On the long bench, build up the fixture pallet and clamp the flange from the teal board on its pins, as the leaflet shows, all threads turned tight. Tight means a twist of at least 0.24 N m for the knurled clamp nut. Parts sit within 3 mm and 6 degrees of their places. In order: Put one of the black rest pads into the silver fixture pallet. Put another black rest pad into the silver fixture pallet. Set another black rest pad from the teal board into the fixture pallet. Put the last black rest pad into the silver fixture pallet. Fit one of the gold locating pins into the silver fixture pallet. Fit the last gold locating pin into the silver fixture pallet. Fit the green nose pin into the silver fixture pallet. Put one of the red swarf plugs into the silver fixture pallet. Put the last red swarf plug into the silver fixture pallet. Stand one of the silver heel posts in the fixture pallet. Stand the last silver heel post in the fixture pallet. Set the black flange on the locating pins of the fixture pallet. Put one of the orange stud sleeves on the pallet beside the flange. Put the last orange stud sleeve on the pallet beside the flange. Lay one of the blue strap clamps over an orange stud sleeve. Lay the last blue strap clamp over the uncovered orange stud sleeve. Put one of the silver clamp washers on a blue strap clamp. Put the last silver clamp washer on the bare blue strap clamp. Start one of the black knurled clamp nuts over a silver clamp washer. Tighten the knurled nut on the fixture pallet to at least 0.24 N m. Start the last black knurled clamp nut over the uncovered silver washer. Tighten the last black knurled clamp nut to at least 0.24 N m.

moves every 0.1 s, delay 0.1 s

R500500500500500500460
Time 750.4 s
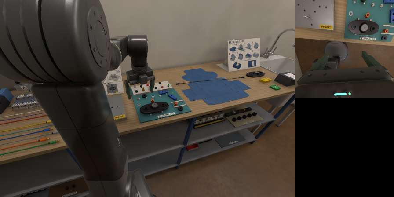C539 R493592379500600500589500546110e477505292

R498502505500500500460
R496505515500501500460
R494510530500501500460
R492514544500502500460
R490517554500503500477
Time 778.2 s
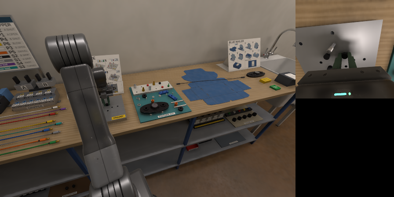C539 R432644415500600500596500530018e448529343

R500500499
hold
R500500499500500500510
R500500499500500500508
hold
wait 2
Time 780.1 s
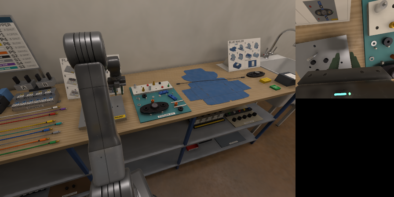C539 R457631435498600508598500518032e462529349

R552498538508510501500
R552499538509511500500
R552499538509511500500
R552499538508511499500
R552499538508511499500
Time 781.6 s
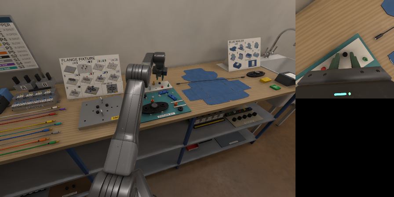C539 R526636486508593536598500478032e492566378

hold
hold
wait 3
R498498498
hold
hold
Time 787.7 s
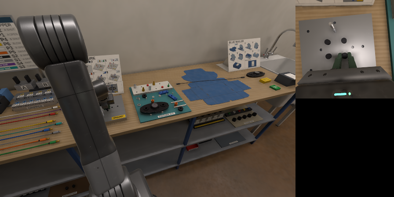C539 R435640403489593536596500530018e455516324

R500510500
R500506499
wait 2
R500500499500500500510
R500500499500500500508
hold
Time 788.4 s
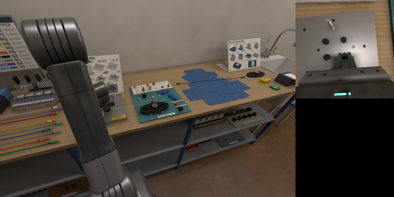C539 R435643404489593536596500529018e454517326

hold
hold
R501499499
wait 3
R501488500
R504476503
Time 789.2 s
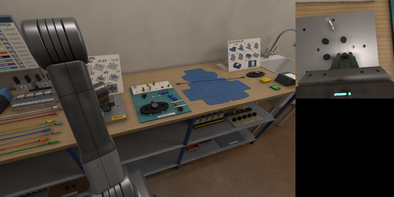C539 R436643403489593536596500529026e454517326

R516468514498500499500
R528468527496500499509
R539476538493500499500
R545485544491500498500
R547493546489500497500
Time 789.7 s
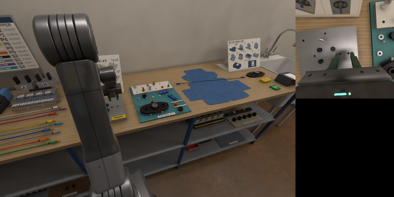C539 R448629417490595529596501530035e461515326

R548496545489500496500
R549499545489500496500
R548500545489500496500
R548501545490500496500
R547502545492500496500
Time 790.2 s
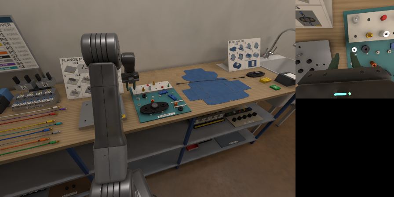C539 R476628444497600506595501530035e470533355

R543504541494500497500
R536507535
R523509522499501499500
R510511509
R502508502
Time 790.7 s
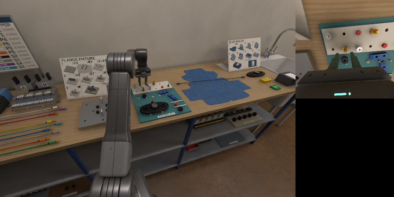C539 R492632459500600499596500529035e476550370

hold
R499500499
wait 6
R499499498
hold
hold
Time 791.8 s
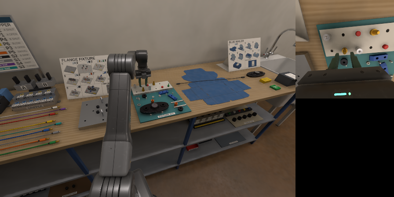C539 R492634460500600500596500529035e476552371

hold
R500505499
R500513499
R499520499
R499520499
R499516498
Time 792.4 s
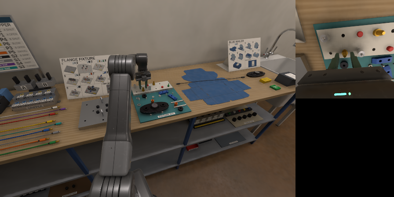C539 R492641460500600500596500529035e476554373

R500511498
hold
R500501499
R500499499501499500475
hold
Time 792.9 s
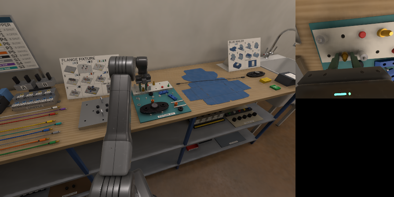C539 R492644460500600500596500529035e476555373

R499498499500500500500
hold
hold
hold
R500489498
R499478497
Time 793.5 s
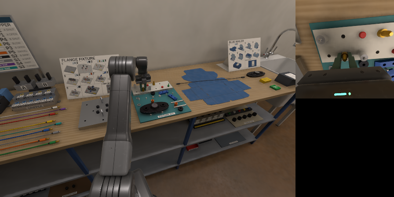C539 R492644460500600500595500530021e476554373

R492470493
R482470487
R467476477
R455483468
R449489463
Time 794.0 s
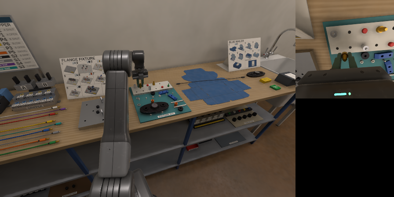C539 R482631453500600500595500530021e470542363

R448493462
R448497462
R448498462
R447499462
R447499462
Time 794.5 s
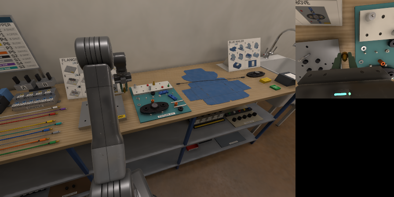C539 R454629433500600500595499530021e458529348

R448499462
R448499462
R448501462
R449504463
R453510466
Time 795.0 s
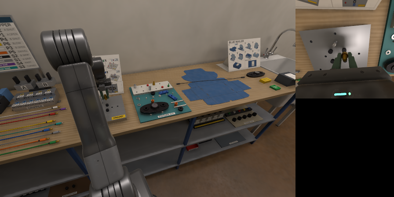C539 R427630413501600500595499530021e447523335

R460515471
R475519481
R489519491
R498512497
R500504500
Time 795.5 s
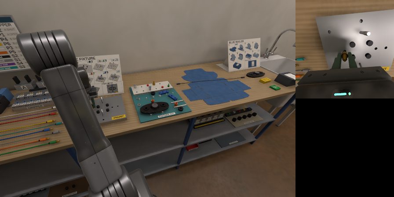C539 R412638403501600500595499530021e441525333

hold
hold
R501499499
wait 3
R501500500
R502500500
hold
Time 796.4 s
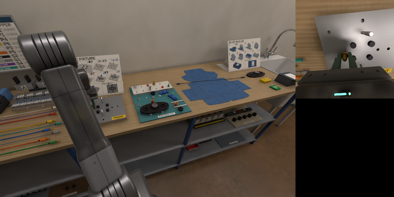C539 R412639403500600500595500530021e441525334

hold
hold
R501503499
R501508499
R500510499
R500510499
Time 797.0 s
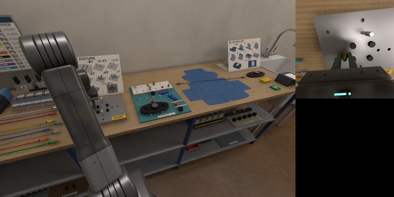C539 R412641403500600500595500530021e440526335

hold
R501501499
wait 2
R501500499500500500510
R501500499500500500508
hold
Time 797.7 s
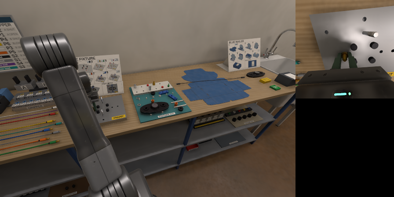C539 R412644403500600500595500530021e440527336

hold
hold
R500499500
hold
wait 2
R501488499
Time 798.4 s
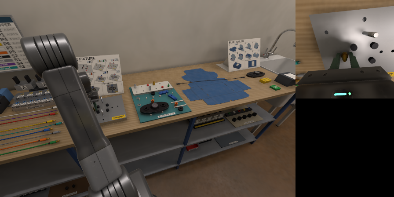C539 R412644403500600500595500530029e439527336

R501476500
R505468502
R511468507500500500506
R526474519502500501500
R541484531503500501500
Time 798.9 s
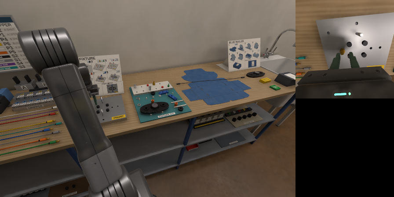C539 R418630407500600501595500530030e446522333

R551492538504500501500
R553497540505500501500
R554499541506500501500
R554500540507500501500
R554499541507500502500
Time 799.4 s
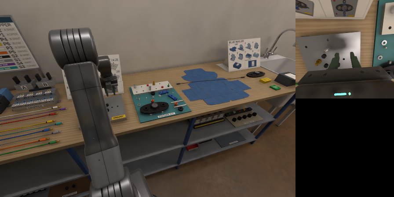C539 R445628429497599510595500530035e457525342

R553499541508500502500
R553499541508500502500
R553499540508500502500
R553499541508501502500
R553499541508501502500
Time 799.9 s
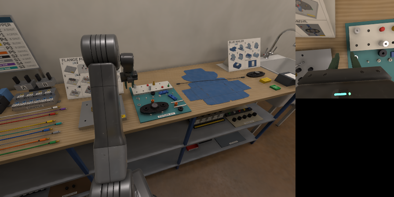C539 R473628451492597523596500530035e470532354

R553498540507500501500
R553498540507500501500
R552500540506500502500
R552502539505500501500
R547504535504500501500
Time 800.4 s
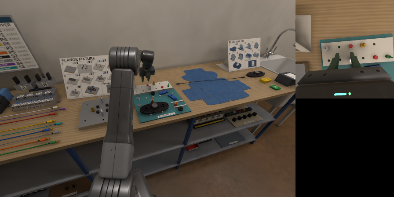C539 R502628474489594533595500530035e484547368

R539506529503500500500
R524509518502500500500
R510511507
R503507501
R501502499
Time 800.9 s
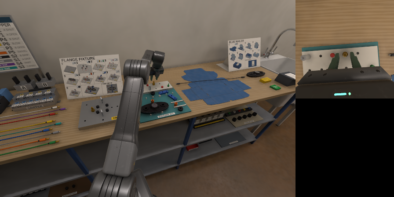C539 R513633482489593535595500530035e490559375

hold
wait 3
R499499498
R498499498
hold
hold
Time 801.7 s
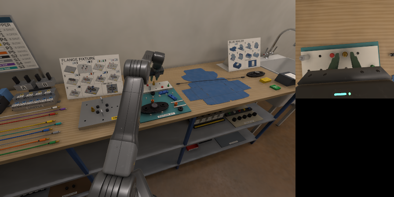C539 R513634482489593536595500530035e490559375

hold
R499505498
R499512498
R499517499
R500519499
R500516499
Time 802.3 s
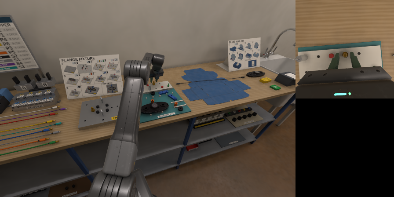C539 R513638482489593536595500530035e490560376

R500510498
R500503498
hold
R499499499
R499499499500500500475
hold
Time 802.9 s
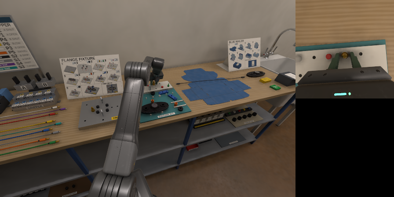C539 R513644482489593536595500530035e491562377

hold
hold
hold
hold
hold
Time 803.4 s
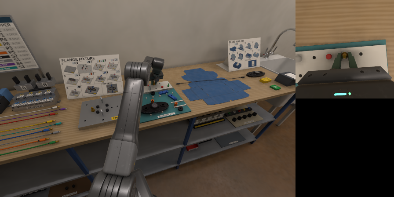C539 R513644482489593536595500530021e491562377

hold
R500488499
R498477498
R492470491
R483470482
R470475470
R459483460
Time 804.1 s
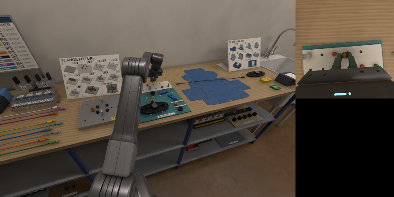C539 R510633479489593536595500530021e488554372

R453490455
R452494454
R452497453
R453498453
R453498454
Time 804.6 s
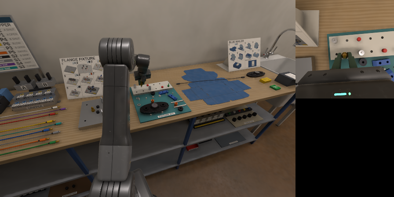C539 R486628456489593536596500530021e477532354

R452499454
R452499453
R453500453
R453501454
R453504455
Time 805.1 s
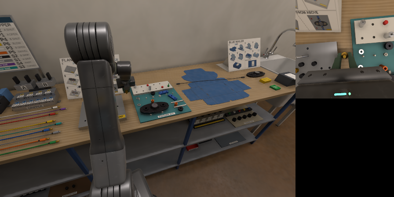C539 R461628432489593536596500530021e466519336

R457510458
R463515463
R476519476
R489519489
R498513497
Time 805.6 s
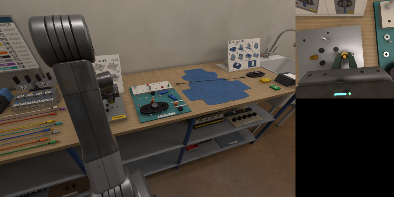C539 R441635413489593536595499530021e458516326

R500505499
R501500499
hold
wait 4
R501499500
hold
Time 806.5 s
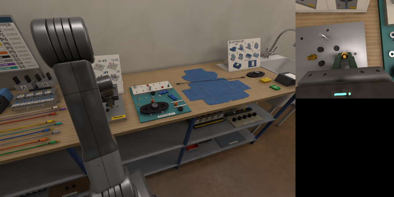C539 R441638412489593536595500530021e457517328

hold
hold
R500503499
R500508499
R500511499
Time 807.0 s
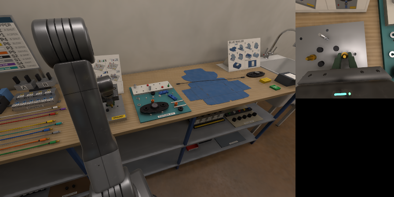C539 R441640412489593536595500530021e457518329

R501510498
R501506499
hold
hold
R500500499500500500510
R500500499500500500508
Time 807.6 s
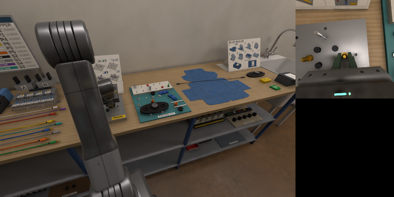C539 R441643412489593536595500530021e456519331

hold
hold
hold
hold
hold
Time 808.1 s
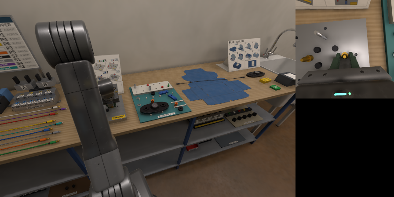C539 R441643412489593536595500530029e456519331

hold
R500488499
R501478499
R504471500
R509471504
R523476514500501500500
